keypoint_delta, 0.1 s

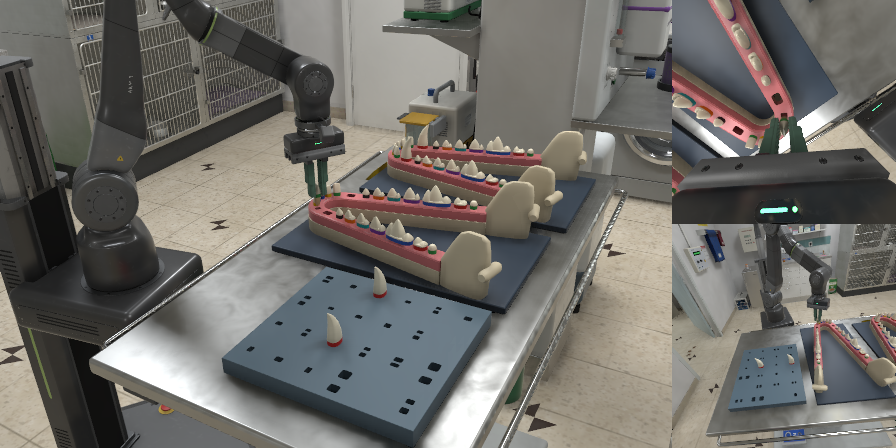R -62 528 1199, 0 100 0, -91 0 -41, 13. Base. Camera 1494, -2 45 89, 100 5 0

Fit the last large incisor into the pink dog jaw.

R500514501489499494511499505 B500500500
